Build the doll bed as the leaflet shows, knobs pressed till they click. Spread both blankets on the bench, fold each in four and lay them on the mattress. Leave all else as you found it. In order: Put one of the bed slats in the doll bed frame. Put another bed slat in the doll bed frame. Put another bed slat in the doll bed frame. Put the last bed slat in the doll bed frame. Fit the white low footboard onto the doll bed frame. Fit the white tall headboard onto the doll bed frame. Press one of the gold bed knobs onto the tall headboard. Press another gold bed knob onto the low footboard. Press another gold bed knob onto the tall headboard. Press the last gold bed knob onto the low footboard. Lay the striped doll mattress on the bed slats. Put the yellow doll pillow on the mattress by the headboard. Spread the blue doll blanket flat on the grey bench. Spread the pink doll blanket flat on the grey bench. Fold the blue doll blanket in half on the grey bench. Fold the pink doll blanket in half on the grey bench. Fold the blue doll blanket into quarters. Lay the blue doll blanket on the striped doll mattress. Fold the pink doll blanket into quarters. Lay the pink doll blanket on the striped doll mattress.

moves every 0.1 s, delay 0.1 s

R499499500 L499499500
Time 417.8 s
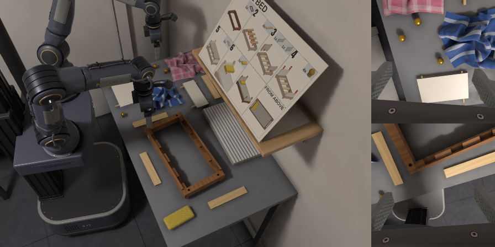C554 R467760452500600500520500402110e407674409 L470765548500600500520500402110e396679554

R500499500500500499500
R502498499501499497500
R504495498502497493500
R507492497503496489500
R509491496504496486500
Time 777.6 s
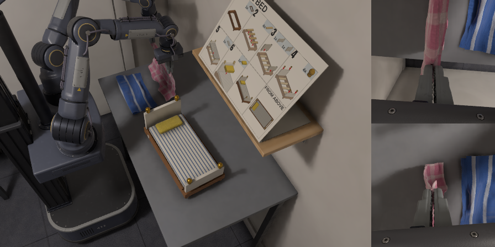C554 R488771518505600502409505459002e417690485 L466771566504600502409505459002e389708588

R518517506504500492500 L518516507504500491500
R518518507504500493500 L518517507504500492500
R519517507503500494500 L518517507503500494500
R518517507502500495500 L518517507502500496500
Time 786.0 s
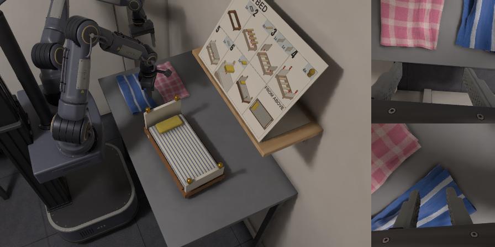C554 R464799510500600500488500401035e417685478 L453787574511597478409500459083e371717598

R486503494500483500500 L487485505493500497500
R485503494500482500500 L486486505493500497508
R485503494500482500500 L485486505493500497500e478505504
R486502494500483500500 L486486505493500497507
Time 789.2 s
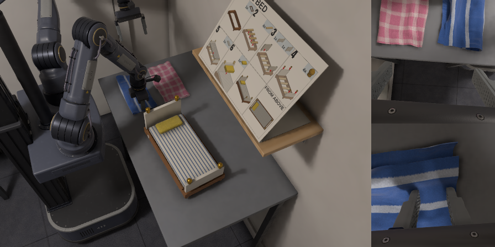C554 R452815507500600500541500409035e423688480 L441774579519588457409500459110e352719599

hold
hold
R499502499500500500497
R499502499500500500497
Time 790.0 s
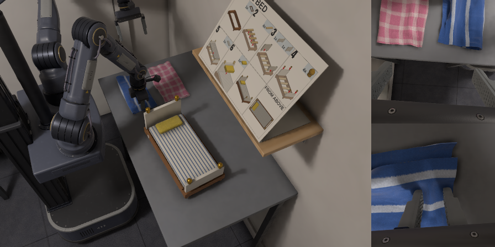C554 R452815507501600499541499409027e423688480 L441774579519588457409500459110e352719599

hold
R499502500500500500500
hold
hold
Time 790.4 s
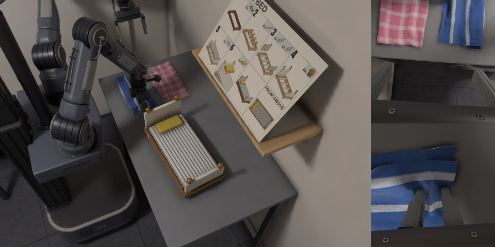C554 R452815507500600499541499409021e423689480 L441774579519588457409500459110e352719599

R499502499501500500496
hold
hold
hold
R499502499500500500495
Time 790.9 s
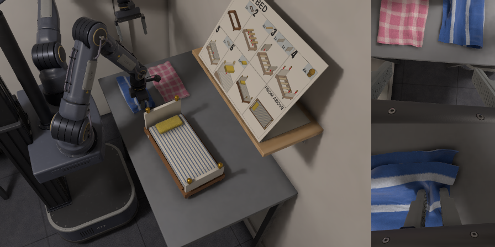C554 R453815507500600500541500409017e423688480 L441774579519588457409500459110e352719599

hold
hold
hold
R499502499500500500496
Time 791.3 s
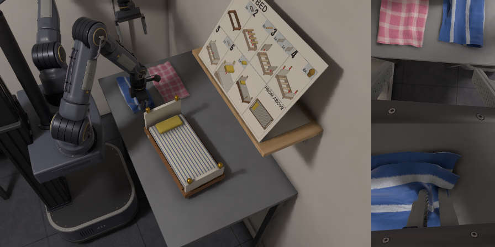C554 R452815507500600500541500409013e423688480 L441774579519588457409500459110e352719599

hold
hold
hold
R500502499500500501495
R500502499500500501495
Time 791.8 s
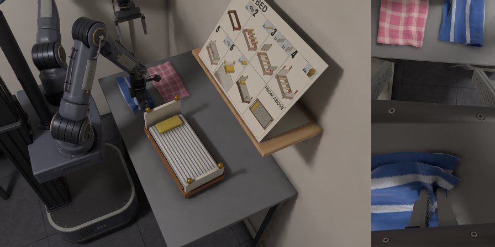C554 R452815507501600500541499409004e423689480 L441774579519588457409500459110e352719599

hold
R499502498
hold
R499502498501500500490
hold
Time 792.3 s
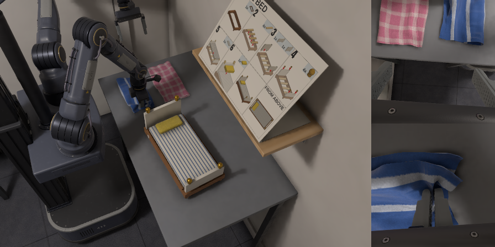C554 R452815507500600500541500409004e423689480 L441774579519588457409500459110e352719599

R499502498500500500500
hold
hold
R499501498
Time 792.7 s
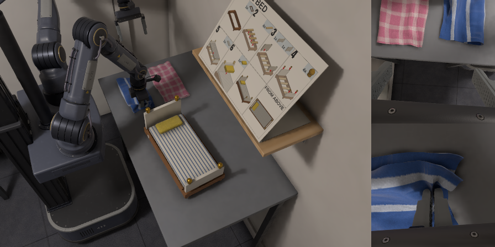C554 R452815507500600500541500409003e423688480 L441774579519588457409500459110e352719599

R499499498
R499494498
R500490498
R500487499
R500485499
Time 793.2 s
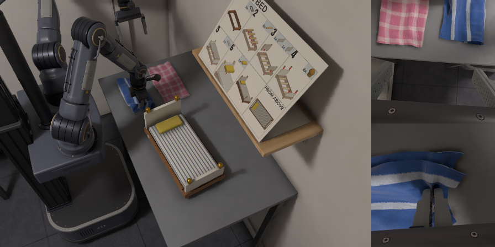C554 R452813507500600500541500409003e423687479 L441774579519588457409500459110e352719599

R500482499
R500480498
R499477498
R500475498
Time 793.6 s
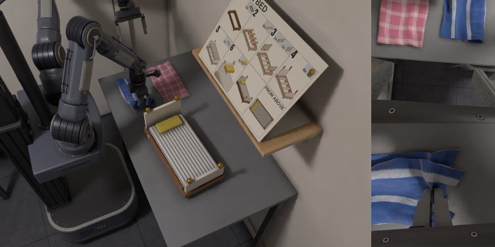C554 R453806507500600500541500409003e420683475 L441774579519588457409500459110e352719599

R500474499
R500477499
R500482499
R499488498
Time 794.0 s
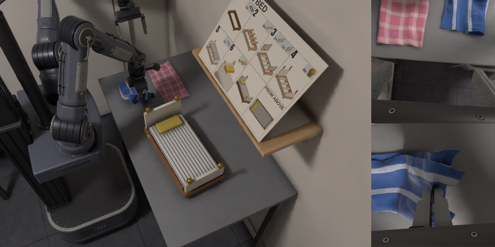C554 R453795506500600500541500409003e416678468 L441774579519588457409500459110e352719599

R500494498
hold
hold
R499499499
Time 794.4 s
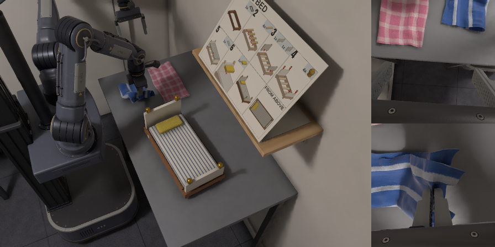C554 R453793506500600500541500409003e415678467 L441774579519588457409500459110e352719599

hold
hold
R500496498
R500490498
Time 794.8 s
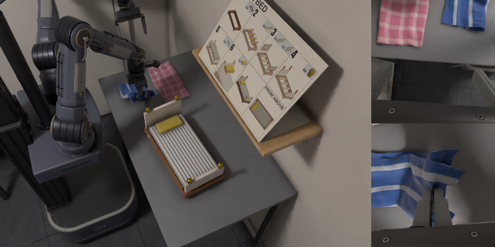C554 R453793506500600500541500409003e415678466 L441774579519588457409500459110e352719599

R501482496
R501476495
R502472494
R502470494e491492483
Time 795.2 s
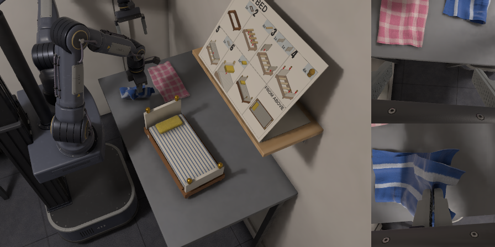C554 R453785505500600500541500409003e414675462 L441774579519588457409500459110e352719599

R502471494
R501473494
R502474494
R501475495
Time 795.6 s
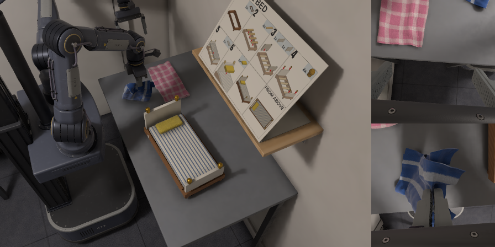C554 R454772503500600500541500409003e410672453 L441774579519588457409500459110e352719599

R501477495
R501479495
R501480495
R501481496
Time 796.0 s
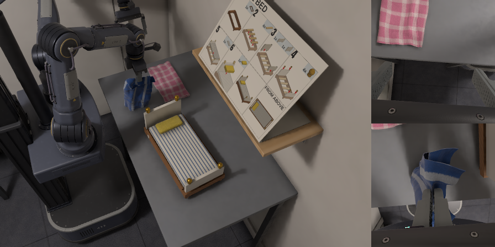C554 R455763501500600500541500409003e409670447 L441774579519588457409500459110e352719599

R501486496
R500491497
R500495498
hold
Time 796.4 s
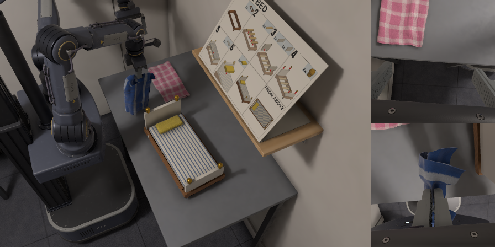C554 R455759500500600500541500409003e409670445 L441774579519588457409500459110e352719599

hold
hold
hold
hold
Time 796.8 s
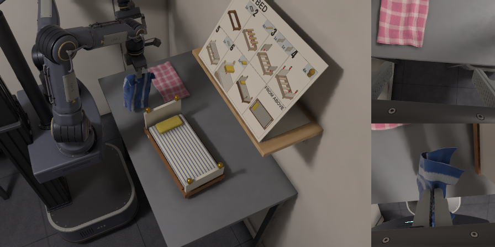C554 R455759500500600500541500409003e409670445 L441774579519588457409500459110e352719599

hold
hold
hold
hold
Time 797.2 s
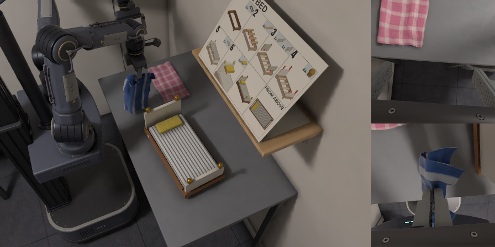C554 R455759500500600500541500409003e409670445 L441774579519588457409500459110e352719599

hold
hold
hold
hold
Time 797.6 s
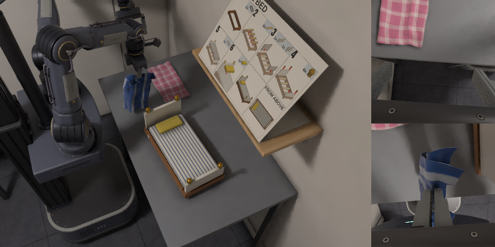C554 R455759500500600500541500409003e409670445 L441774579519588457409500459110e352719599

hold
R499501500
R499504502
R498508505
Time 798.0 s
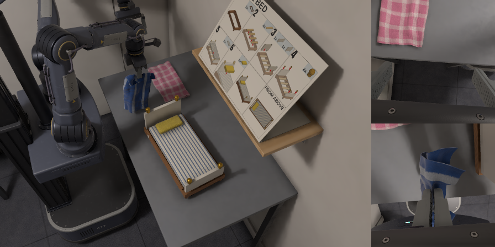C554 R455760501500600500541500409003e409670445 L441774579519588457409500459110e352719599

R498511508
R497513510502500500500
R496514512503500501500
R493515513504500502500
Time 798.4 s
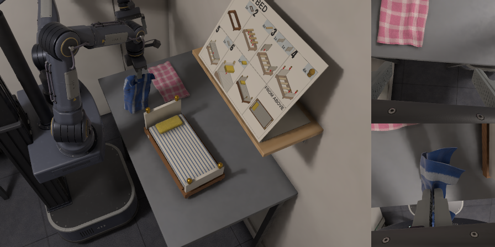C554 R454765505500600501541501409003e410671449 L441774579519588457409500459110e352719599

R492515515505500502500
R492515516506500502500
R492516516507500503500
R492516515507500503500e504504511
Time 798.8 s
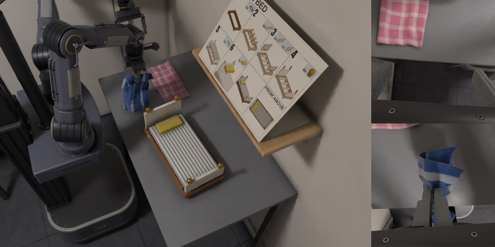C554 R451771511497600507541508409003e411672454 L441774579519588457409500459110e352719599

R492515515506500502500e504504512
R492515516505500502500e504505512
R492516515504500502500
R492516515504500501500
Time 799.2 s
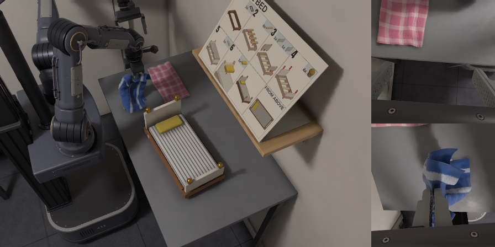C554 R448779519493599516541517410003e414675460 L441774579519588457409500459110e352719599

R492515515503500501500
R492515514503500501500
R492516514503500501500
R492516515503500501500
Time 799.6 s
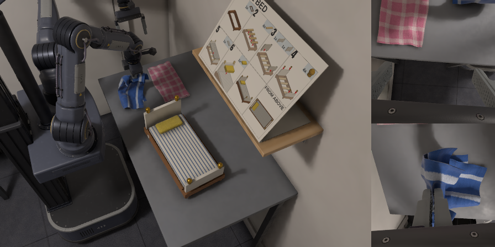C554 R445786526491598519540521411003e415677465 L441774579519588457409500459110e352719599

R491515515502500501500
R492515515502500501500
R493514513503500501500
R494511509
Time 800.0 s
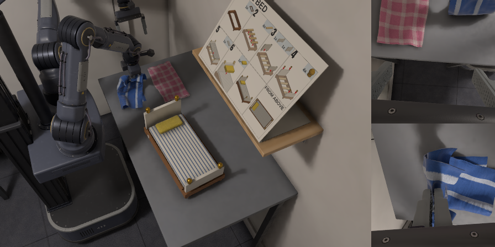C554 R442792532490597522540524412003e417681471 L441774579519588457409500459110e352719599

R496506505
R497502502501500500500
R499500500
hold
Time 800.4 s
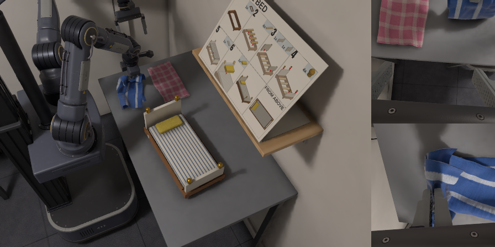C554 R440794534489597523540526412003e417682473 L441774579519588457409500459110e352719599

R500499499
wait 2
R499496500
R498491502499500500500
R496484506498500499500
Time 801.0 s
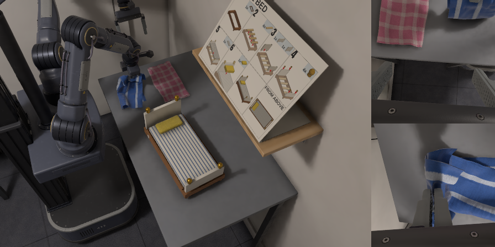C554 R441794534489597523540526412003e417682473 L441774579519588457409500459110e352719599

R495478509497500498500
R495475510496500498500
R495474510496500498500
R495473510496500498500
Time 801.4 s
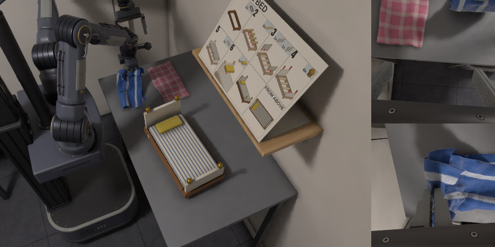C554 R439785538492598519541520411003e410680473 L441774579519588457409500459110e352719599

R494473510496500498500
R495474510496500498500
R495476509496500498500
R496478508496500498500
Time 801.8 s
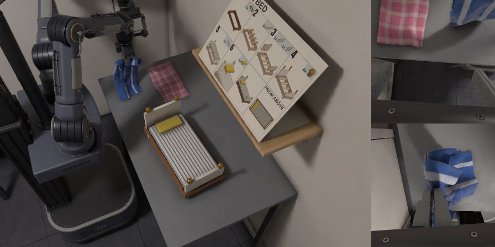C554 R437775542494599513541515410003e407680473 L441774579519588457409500459110e352719599

R497479507495500498500
R497480507495500498500
R497481507495500498500e492506510
R497481507496500498500
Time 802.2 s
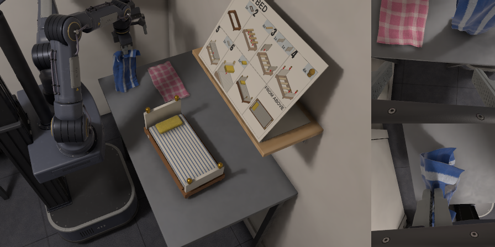C554 R435766546497600506541507409003e403682476 L441774579519588457409500459110e352719599

R497483506496500498500
R498487504497500499500
R498491502498500499500
R499495501
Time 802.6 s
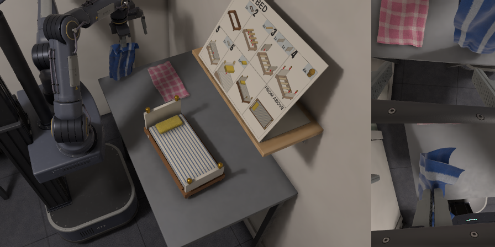C554 R435760548500600501541501409003e402683479 L441774579519588457409500459110e352719599

hold
R500499499500500500500
hold
hold
